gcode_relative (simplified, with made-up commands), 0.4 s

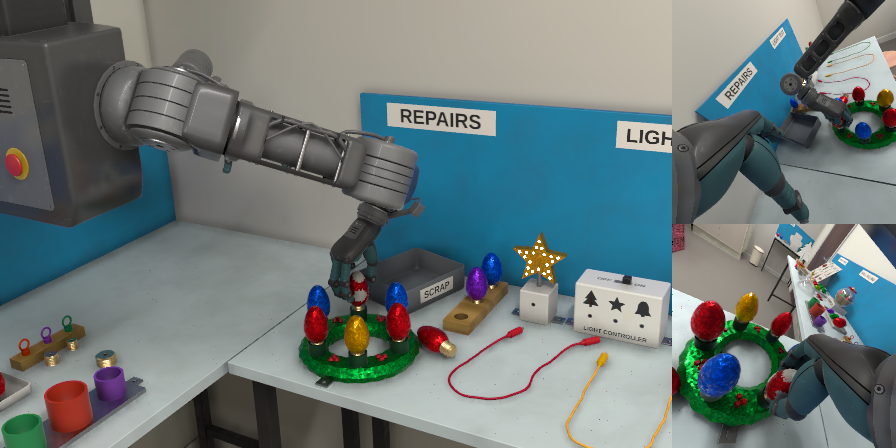R 433 -298 903, 1 1 -100, -94 34 0, 36, tips 15 20 124, 24 71 126, 6 71 126, -10 42 56. L 456 -61 1127, 0 -3 -100, -61 79 -2, 96, tips 15 12 123, 21 -106 124, 4 -106 125, -13 -107 122. Camera -809 -1073 1610, 78 51 -36, 53 -85 -6

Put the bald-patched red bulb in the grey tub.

T1 G91 G1 X0.7 Y-0.4 Z2.8 A0.3 B0.2 C25.0 S21.4
